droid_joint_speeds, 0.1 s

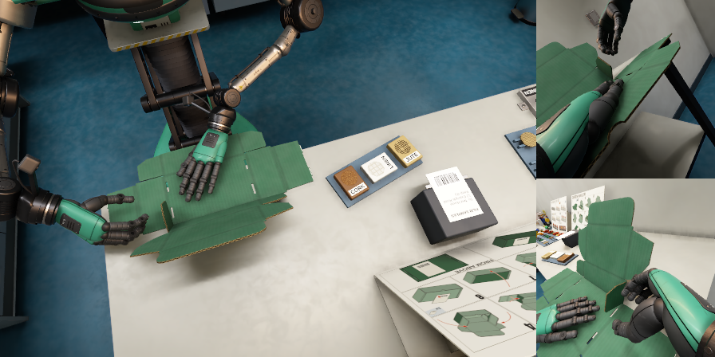R joints 43 39 -28 84 94 -65 7, 558 -132 933, -28 69 -67, 92 38 1, 42, tips 15 19 124, 21 76 125, 4 75 125, -13 76 122, -27 78 109. L joints 25 41 -57 115 -3 -32 46, 460 10 794, 38 -27 -89, -72 52 -46, 29, tips 51 -105 74, 27 -143 97, 4 -154 102, -18 -145 97, -40 -125 83. Torso joints 252. Base. Camera 844 94 1565, -39 10 -92, 29 96 -2

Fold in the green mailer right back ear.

[0.32, -0.05, -0.17, -0.07, -0.08, -0.41, -0.35, 0.56, 0.000, 0.000, 0.000, 0.000, 0.000, 0.000, 0.000, 0.000, 0.000, 0.000, 0.000, 0.000, 0.000, 0.000, 0.000, -0.05, -0.05, 0.03, 0.00, -0.08, -0.05, 0.03, 0.86, 0.000, 0.000, 0.000, 0.000, 0.000, 0.000, 0.000, 0.000, 0.000, 0.000, 0.000, 0.000, 0.000, 0.000, 0.000, 0.000, 0.000, 0.000, 0.00]
